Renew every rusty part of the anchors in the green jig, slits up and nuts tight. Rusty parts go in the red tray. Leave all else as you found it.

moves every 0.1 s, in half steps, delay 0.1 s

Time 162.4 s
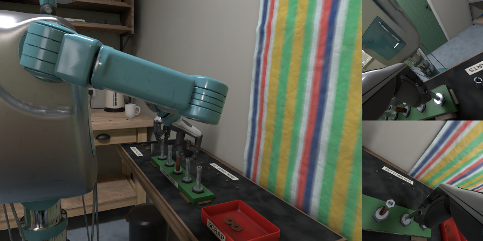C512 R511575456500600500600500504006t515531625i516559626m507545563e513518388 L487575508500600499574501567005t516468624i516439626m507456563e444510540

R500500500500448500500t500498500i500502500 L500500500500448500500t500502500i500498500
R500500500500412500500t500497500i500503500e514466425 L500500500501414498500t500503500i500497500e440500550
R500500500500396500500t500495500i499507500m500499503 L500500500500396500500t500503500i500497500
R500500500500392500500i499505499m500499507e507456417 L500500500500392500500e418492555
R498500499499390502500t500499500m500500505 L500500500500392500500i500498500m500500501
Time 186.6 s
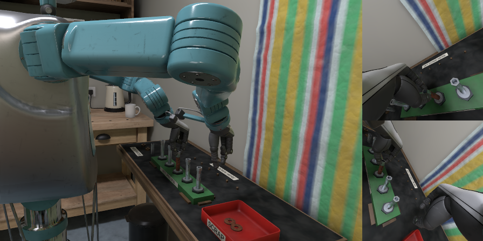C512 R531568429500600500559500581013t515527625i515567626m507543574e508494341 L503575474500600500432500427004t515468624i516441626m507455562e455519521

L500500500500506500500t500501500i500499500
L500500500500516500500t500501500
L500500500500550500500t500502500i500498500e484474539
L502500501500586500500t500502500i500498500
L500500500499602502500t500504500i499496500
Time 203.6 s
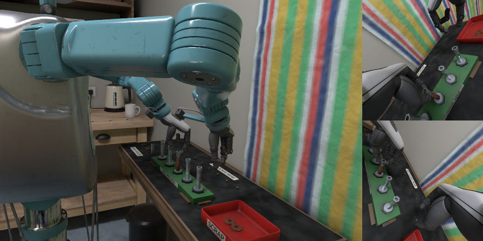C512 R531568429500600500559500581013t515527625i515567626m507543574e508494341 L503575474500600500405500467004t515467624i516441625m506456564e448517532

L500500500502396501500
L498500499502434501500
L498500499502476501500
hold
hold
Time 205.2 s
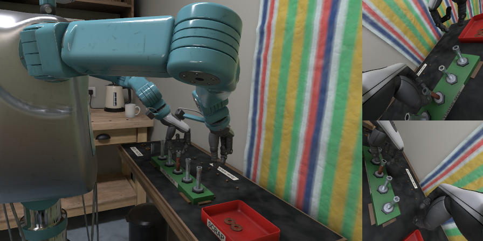C512 R531568429500600500559500581013t515527625i515567626m507543574e508494341 L503575474500600501400500495010t515471624i516436625m507456565e445513537

L498500499498592499500m500502504e487442523
L502498501498574499500m500502504
L502498501498564499500m500501504
L502498501498560499500
L504498502500558500500
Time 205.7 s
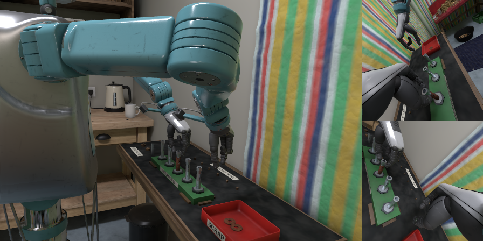C512 R531568429500600500559500581013t515527625i515567626m507543574e508494341 L503575474500600500426500568011t515472624i515434625m507458571e443500542

L503500499500558500500m500499501e503540493
L499500497499560502500m500499501e500568491
L496502498499572502500m500499501e511572476
L498500499500594500500m499499501
L498500499500608500500m499499501
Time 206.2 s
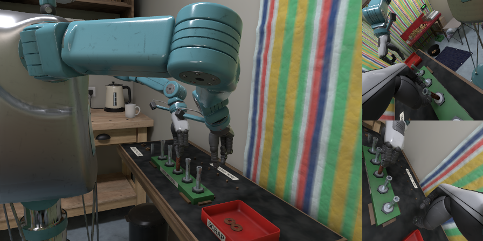C512 R531568429500600500559500581013t515527625i515567626m507543574e508494341 L503575474499600500474500597011t515472624i515434625m507457573e445510539

L499500497498612499500
L498500499500612500500
L500500500501610498500m500500501e560484391
L500498500503582499500
L502498501503540499500
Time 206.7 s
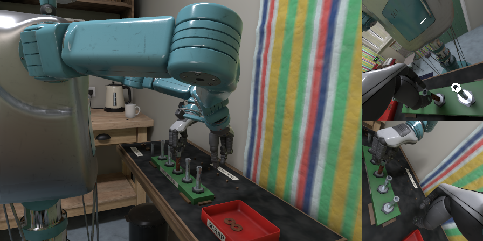C512 R531568429500600500559500581013t515527625i515567626m507543574e508494341 L503575473500600498573502569011t515472624i515434625m506457574e461513512

L501500503
hold
Li500501500
Lt500496501i500505500
hold
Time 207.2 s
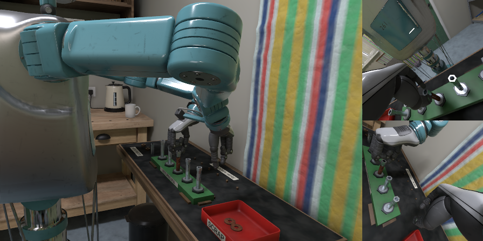C512 R531568429500600500559500581013t515527625i515567626m507543574e508494341 L503575473500600499579501561011t515472624i515434626m506457574e462512510

L499500502500498500500t500496500i500506500
L500500500500496500500t500494500i501506500
L500500500500492500500t500494500i501506500
L500500500500488500500t500497499i500503499
L500502500500462500500t501493497i501507497m500500498e484498541
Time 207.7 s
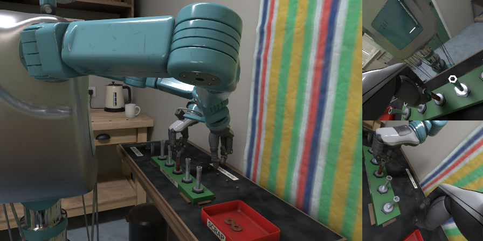C512 R531568429500600500559500581013t515527625i515567626m507543574e508494341 L503575473500600499577501564004t515468625i516440626m506457574e461512511

L502502501500424500500t502489496i502510496m500500497
L501500503500400500500
L499500502500390500500m500500497e439496600
L500500500500392500500m500500497
L502500501500398500500m500500497e450468567
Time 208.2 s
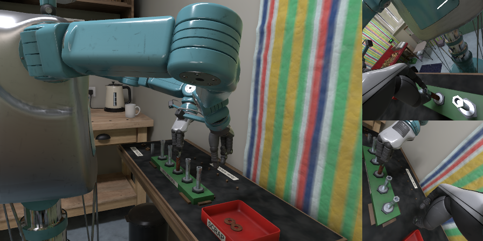C512 R531568429500600500559500581013t515527625i515567626m507543574e508494341 L503575474500600501520500598003t514467624i516441625m506457571e451512530

L500500500498408499500e465452548
L500500500498424499500m500500497
L500500500498438499500
L500500500500444500500e501448503
L497500501500444500500t503489497m500500497
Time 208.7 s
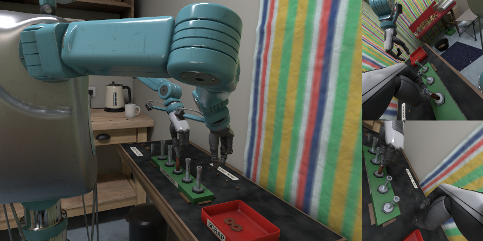C512 R531568429500600500559500581013t515527625i515567626m507543574e508494341 L503575474500600500446500584003t514467624i517441625m506456567e443502541

L498500499500442500500
L500500500500438500500
L502502501500436500500m500499498
L502502501500422500500e508544488
L502500501500402500500
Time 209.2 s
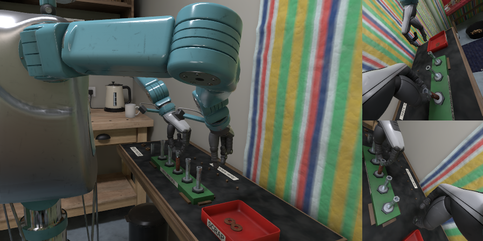C512 R531568429500600500559500581013t515527625i515567626m507543574e508494341 L503575474500600501408499538004t515467624i517441625m506456564e443504541

L502500501499392497500
L502500501501390498500e547542436
L500500500500388500500
L498500499502392501500e547534416
L498500499502426501500
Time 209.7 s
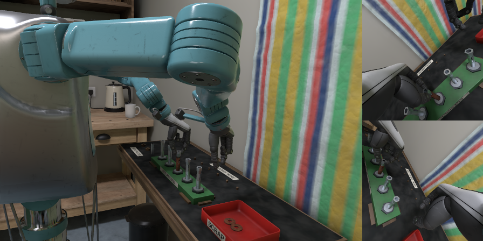C512 R531568429500600500559500581013t515527625i515567626m507543574e508494341 L503575474501600499417500444004t515467624i517441625m506455563e454516525

L498500499502468501500
hold
hold
Lt502491497i500508497
L501500498500502500500t501496499i500503499
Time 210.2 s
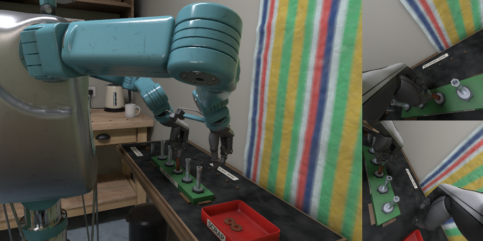C512 R531568429500600500559500581013t515527625i515567626m507543574e508494341 L503575474500600500432500426004t515467624i516441625m506455563e456517521

L500500500500506500500t500501500i501500500
L500500500500518500500t500501500i501499500
L500500500500552500500t500502500i500498500
L500500500500586500500t500502500i500498500e468466567
L499500502500604500500t500505500i500495500m500500501
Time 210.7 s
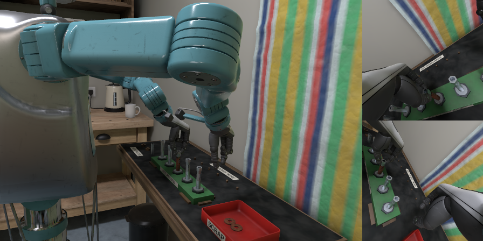C512 R531568429500600500559500581013t515527625i515567626m507543574e508494341 L503575474500600500420500440007t515469624i517439626m506455563e454515525

L500500500499608502500t500504500i499496500m500499504
L500500500499608502500t500502500m500501504e456456557
L498500499499606502500m500500505
L500498500498588499500m500501507
L502498501496568498500e501442503
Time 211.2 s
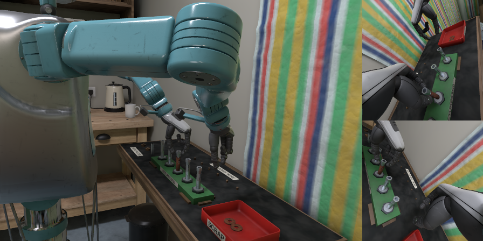C512 R531568429500600500559500581013t515527625i515567626m507543574e508494341 L503575474499600501405499532013t515473625i516434626m506456567e444504541

L502500501497558501500m500501504
L502498501500556500500m500500502
L503498499500552500500e508490493
L503498499500550500500m500500501e495538506
L500502500500550500500e492568507
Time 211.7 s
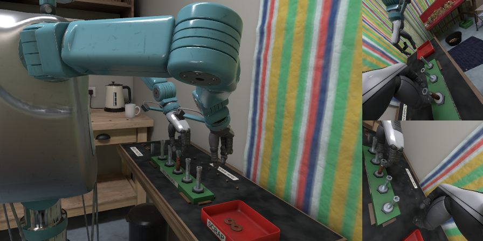C512 R531568429500600500559500581013t515527625i515567626m507543574e508494341 L503574474500600500436500577013t515473625i516434626m506456573e445493539

L498500499500552500500e493572501
L498500499500570500500e506578483
L500500500500592500500
L498502499500606500500
L498500499500610500500
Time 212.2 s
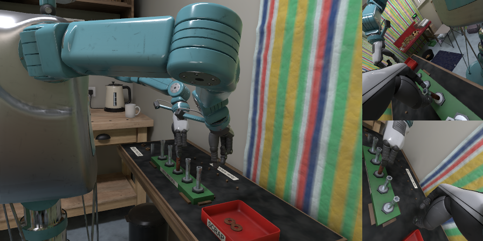C512 R531568429500600500559500581013t515527625i515567626m507543574e508494341 L503575474500600500491500600013t515473625i516434626m506457574e447511536

L498500499500610500500
L498500499500606500500e558490397
L500500500502572501500
L502498501503530499500
hold
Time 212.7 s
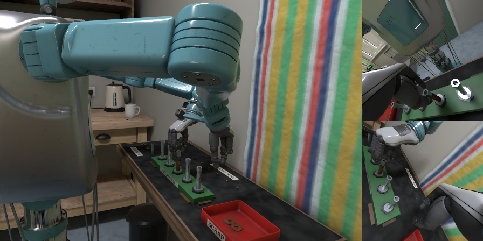C512 R532568429500600500559500581013t515527625i515567626m507543574e508494341 L503574473499600498572502569013t515473625i516434626m506457574e460512514

hold
hold
hold
L500500500502502501500t500495500i500505500
L500500500500504500500t500494500
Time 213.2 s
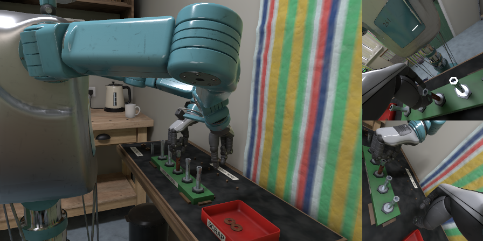C512 R531568429500600500559500581013t515527625i515567626m507543574e508494341 L503574473500600499574501567012t515473625i516434626m506457574e461512513

L500500500500502500500i500506500
L500500500500496500500t500495500i501506500
L500500500500492500500t499500500
L500502500500482500500t500496498i500504498
L500502500500448500500t501491497i501507497m500500497
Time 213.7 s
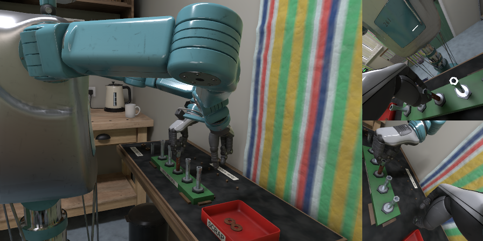C512 R531568429500600500559500581013t515527625i515567626m507543574e508494341 L503574473500600499572501569005t515469625i516441626m506457574e460512514

L502502501501412498500t501487496i501509496
L501500503500396500500m500500497e443498597
L499500502500392500500t502489497m500500497
L500500500498398499500m500500497
L502500501498406499500m500500497e459462556
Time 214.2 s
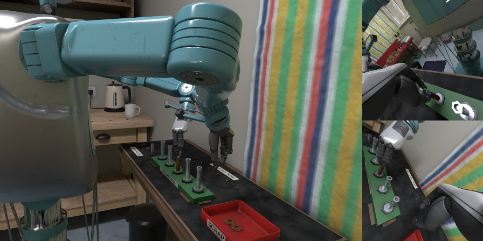C512 R531568429500600500559500581013t515527625i515567626m507543574e508494341 L503575474500600501508499600003t514467624i516441625m506456571e449512533

L502500501498418499500
L499500502500430500500m500500497
L500500500500438500500e496452509
L500500500500442500500e501456503
L498500499497440501500m500500497
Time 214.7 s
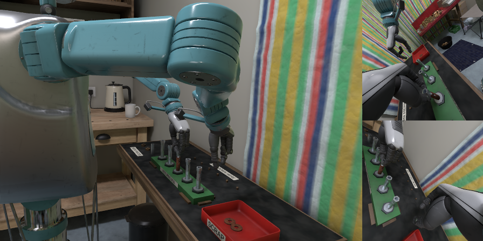C512 R531568429500600500559500581013t515527625i515567626m507543574e508494341 L503575474500600501436500577003t515467624i516441625m507456566e443499541

L498500499497436501500
L502500501500432500500
L502500501501420498500t503489497m500499499
L502500501501406498500e522544471
L502500501500394500500
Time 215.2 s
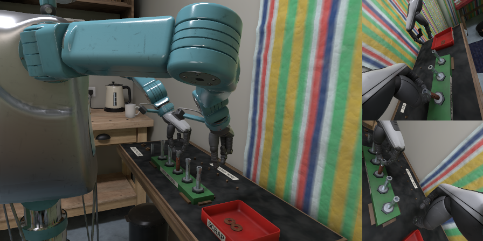C512 R531568429500600500559500581013t515527625i515567626m507543574e508494341 L503575474500600500405500532004t515467624i516441625m507456563e443506541

L502500501500390500500
L502500501500390500500e549538426
L500500500502392501500
L498500499502420501500
L496500498502462501500
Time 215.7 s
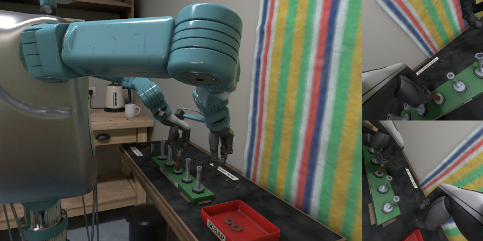C512 R531568429500600500559500581013t515527625i515567626m507543574e508494341 L503574474500600499426500433004t516467624i516441625m507455563e455518523

hold
hold
Lt501490497
Lt501495499i501504499
L500500500500502500500t500501500i500499500
L500500500500506500500
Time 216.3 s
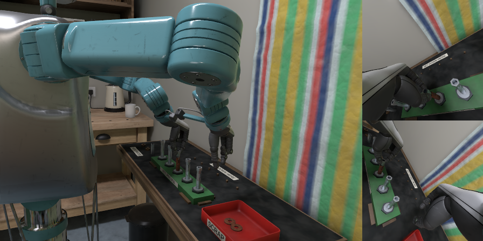C512 R531568429500600500559500581013t515527625i515567626m507543574e508494341 L503574474500600500432500427004t516467624i516441625m507455563e455518521

L502500501500516500500t500502500i500499500
L502500501500550500500t500502500i499498500e483478538
L502502501500586500500t500503500i499497500
L500500500500604500500t500503500e457460575
L498500499500608500500i500497500m500502503
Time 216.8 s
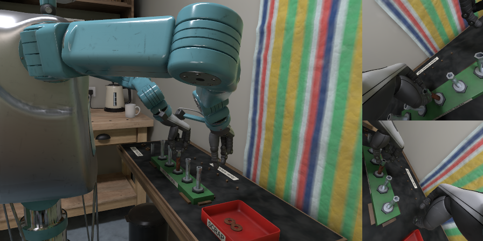C512 R531568429500600500559500581013t515527625i515567626m507543574e508494341 L503575474500600501407500464010t516471624i515437625m507455563e449512533

L498500499497608501500m500503505e455458561
L498500499497604501500i500498500m500501507
L500498500498588499500e486448520
L500498500498574499500m500500504
L502498501497566501500m500500502e514438489
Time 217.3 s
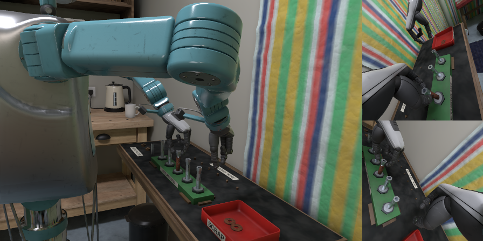C512 R531568429500600500559500581013t515527625i515567626m507543574e508494341 L503575474500600501414500551012t516472624i515434625m507457570e443500542

L502500501500560500500m500500502
L504498500501554498500m499500502
L503500499500552500500e497544503
L499500497499552502500m500499502e490574507
L497500501499564502500e499580493
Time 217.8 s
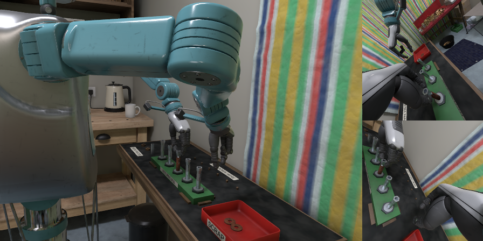C512 R531568429500600500559500581013t515527625i515567626m507543574e508494341 L503574474500600500450500587012t516472624i515434625m506458573e444502540

L497500501500584500500m500499501
L498500499498598499500
L499500497498606499500
L499500497500608500500e561506409
L500500500503608499500
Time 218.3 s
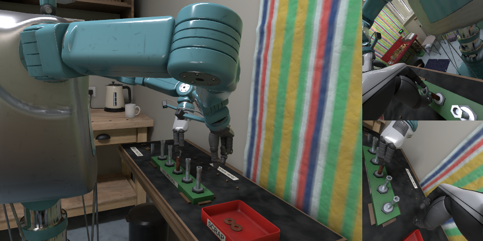C512 R531568429500600500559500581013t515527625i515567626m507543574e508494341 L503574474500600499530501595012t516472624i515434625m506457574e454513525

L500498500503588499500
L500500500502546501500
L501500503503514499500
hold
hold
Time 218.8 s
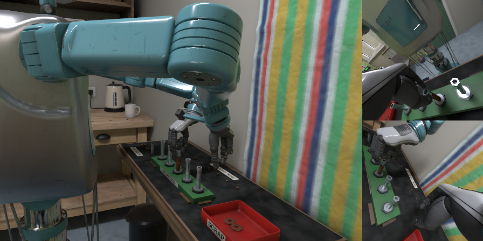C512 R531568429500600500559500581013t515527625i515567626m507543574e508494341 L503574473499600499572501570012t516472624i515434625m506457574e460512514

hold
Lt500498500i500502500
L499502502500502500500t499495500i500505500
L500502500500500500500
L500500500500496500500t500496500i501505500
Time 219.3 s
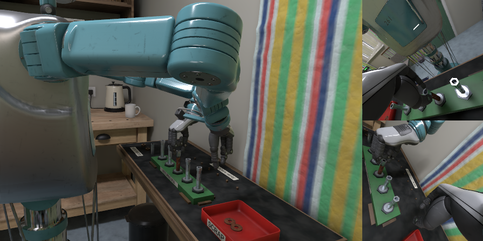C512 R531568429500600500559500581013t515527625i515567626m507543574e508494341 L503574474500600500572500569009t515471624i515436625m506457574e460512514

L500500500500492500500t500496500i500505500
L500500500500482500500t501500500i500505500
L500500500500448500500t500497499i500503499e476498553
L500500500500414500500t501492497i501506497m500500498
L499500502500396500500t502488496i502509496m500500497
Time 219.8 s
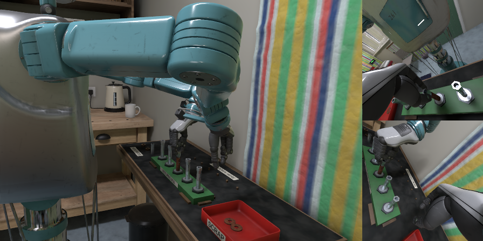C512 R531568429500600500559500581013t515527625i515567626m507543574e508494341 L503574473500600500558500582005t515469625i516441626m506457574e458512519

L500500500500394500500m500500497e441488587
L500498500498400499500m500500497
L502498501498406499500m500500497e463454551
L502498501498418499500m500500497
L500500500498434499500
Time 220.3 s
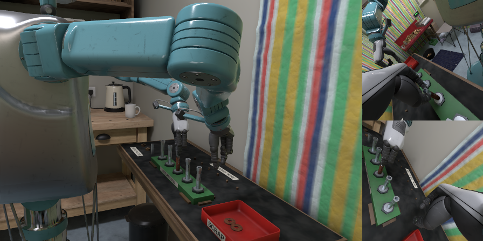C512 R531568429500600500559500581013t515527625i515567626m507543574e508494341 L503575474500600501470499596003t515467624i516440625m506456570e445507539

L500500500500442500500m500500497e501442503
L498500499500444500500
L498500499499442502500
L498500499499436502500m500500497
L502500501500430500500
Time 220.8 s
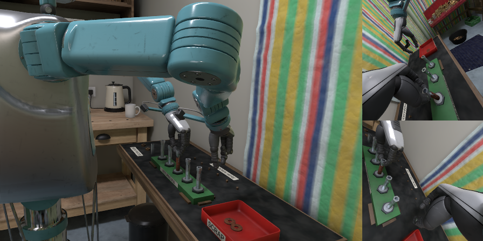C512 R531568429500600500559500581013t515527625i515567626m507543574e508494341 L503575474500600500424500566003t515467624i516440625m506456566e444496541

L504500502501420498500
L502500501501406498500m500499498e521546474
L502498501501396498500
L502498501501392498500e546538437
L500500500500392500500
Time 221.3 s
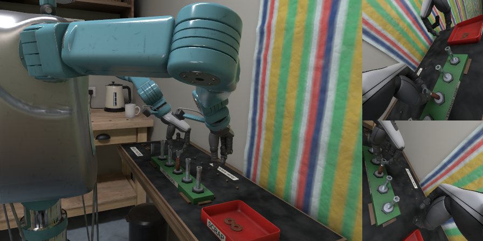C512 R531568429500600500559500581013t515527625i515567626m507543574e508494341 L503574474500600500401500484004t515467624i516440625m506455563e449510533

L500500500500392500500e545536420
L498500499502420501500
L498500499502462501500
hold
hold
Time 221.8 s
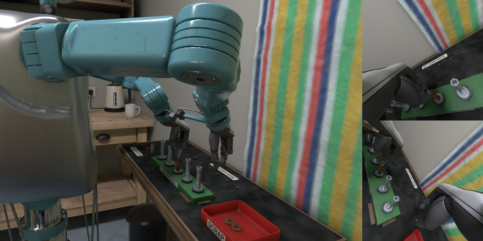C512 R532568429500600500559500581013t515527625i515567626m507543574e508494341 L503574474500600500432500427004t515467624i516440625m506455562e456516521

hold
Lt501494498i500506498
L501500498500502500500t500499500i500501500
L500500500500506500500t500501500i500499500
L500500500500518500500t500501500i500499500
L500500500500552500500t500502500i500498500
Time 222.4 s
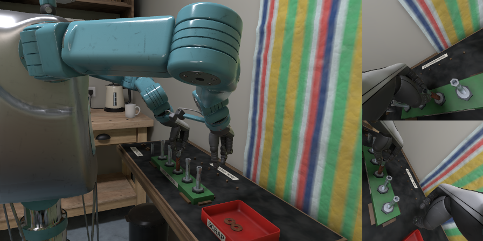C512 R531568429500600500559500581013t515527625i515567626m507543574e508494341 L503574474500600500430500429006t515468624i516439625m506455562e455515522

L502500501500588500500t500502500i500498500e468464567
L500500500500606500500t500503500i500497500
L498500499500610500500t500501500m500500501
L498500499499612502500t500501500m500500502e456456557
L500500500497608501500i500499500m500501506
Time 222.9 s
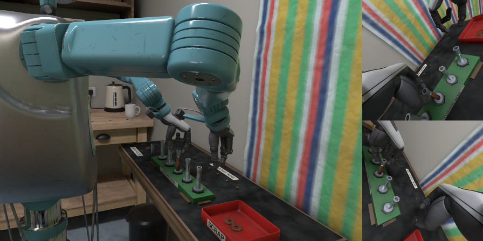C512 R531568429500600500559500581013t515527625i515567626m507543574e508494341 L503575474500600501400500505010t515471624i516436625m506455563e445506539

L502498501498586499500t500501500i499499500m500502507e487442518
L502498501498564499500m500502505
L501498498497554501500m500502504e512444488
L500498500497550501500t501501500m500500502
L504498502500548500500m500500502e509484491
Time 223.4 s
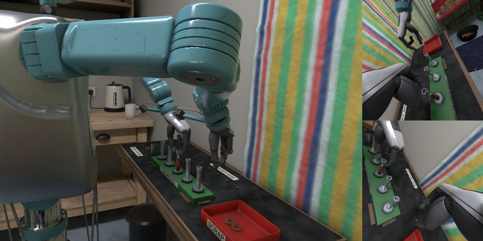C512 R531568429500600500559500581013t515527625i515567626m507543574e508494341 L503574473500600500426500567010t515472624i515434625m507458571e445492539

L503500499500548500500m500499502e498534504
L499500497500550500500e491566511
L497500501500550500500m500499502e491574505
L497500501500556500500e500572491
L500500500500578500500m500499502
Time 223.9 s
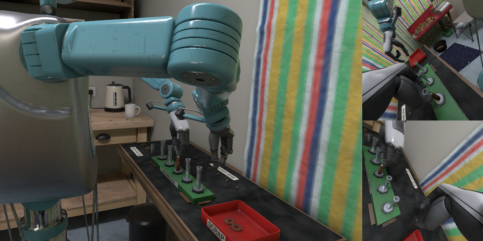C512 R531568429500600500559500581013t515527625i515567626m507543574e508494341 L503574474500600500462500593011t515472624i515434625m507457573e444506540

L500502500500600500500
L499500497500610500500
L499500497500612500500
L498500499501612498500
L500500500501600498500e552488400
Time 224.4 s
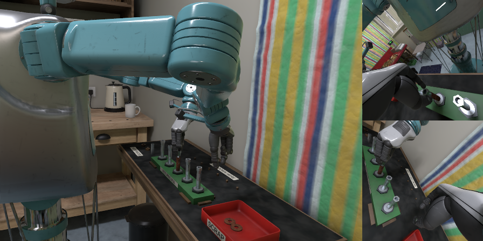C512 R531568429500600500559500581013t515527625i515567626m507543574e508494341 L503574473500600499551501586012t515472624i515434625m507456574e458513519

L500498500502562501500
L501498503
L500500504503504499500
hold
Lt500498500i500503500
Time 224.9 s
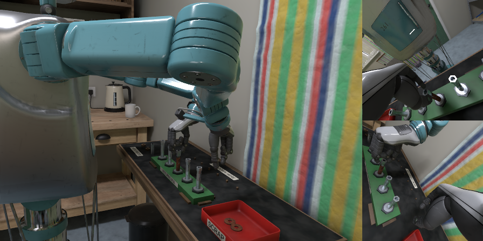C512 R531568429500600500559500581013t515527625i515567626m507543574e508494341 L503574474499600499579501561012t515472624i515434625m507456574e462511511

Lt500496500i501505500
L500502500500498500500
L500500500500496500500t500497500i501505500
L500500500500494500500t500497500i500505500
L500500500500490500500t500502500i500505500
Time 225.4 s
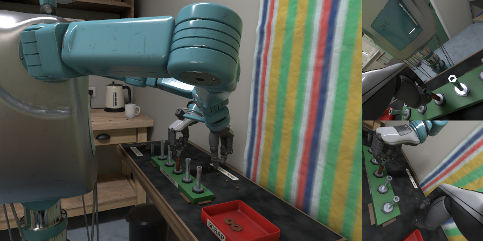C512 R531568429500600500559500581013t515527625i515567626m507543574e508494341 L503574474500600499578501563006t516469624i516440626m507456575e461511511

L500500500500478500500t500498500i500503499m500500499
L500502500500444500500t501493498i501506497m500500497
L500502500500410500500t501488497i501507497
L501500503500394500500m500500497e441498601
L502500501500390500500t501489497i501508497m500500497
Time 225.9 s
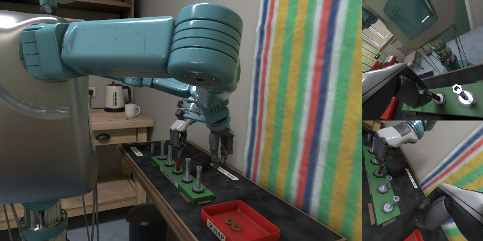C512 R531568429500600500559500581013t515527625i515567626m507543574e508494341 L503574473500600500548500588005t515469624i516442625m507456572e456513523

L500500500500396500500m500500497
L500500500498402499500i502509497m500500497e457458560
L502500501498416499500
L499500502498432499500t502490497m500500497
L500500500500440500500e497448507
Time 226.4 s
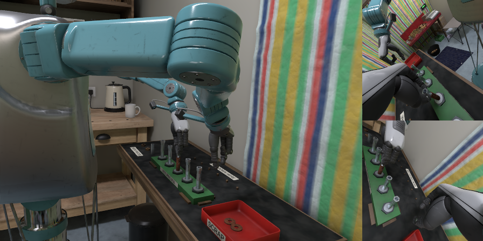C512 R531568429500600500559500581013t515527625i515567626m507543574e508494341 L503574474500600500455500589004t514468624i517441625m507456568e443503541

L500500500500444500500m500500497
L498500499500444500500
L498500499499440502500m500500497
L500500500498438499500
L502500501500430500500e502538495
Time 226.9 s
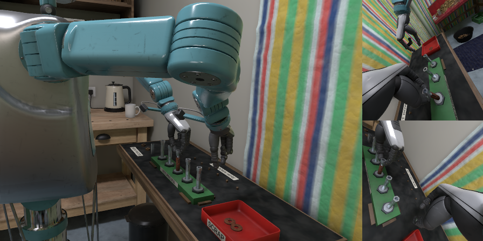C512 R531568429500600500559500581013t515527625i515567626m507543574e508494341 L503574474500600500420499559004t514467624i517441625m507456564e443499542

L503500503500412500500t503491497m500499499
L502500501501396498500e531544461
L502500501501390498500
L500500500501388498500e550538428
L500500500500388500500
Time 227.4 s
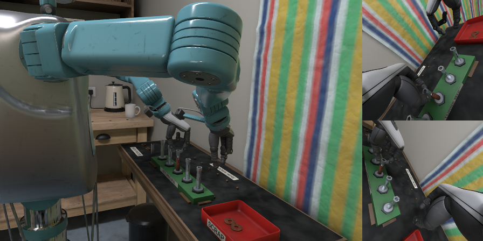C512 R531568429500600500559500581013t515527625i515567626m507543574e508494341 L503574474500600500404500471004t516468624i517441625m507455562e451512531

L498500499502406501500
L498500499502448501500
hold
hold
hold
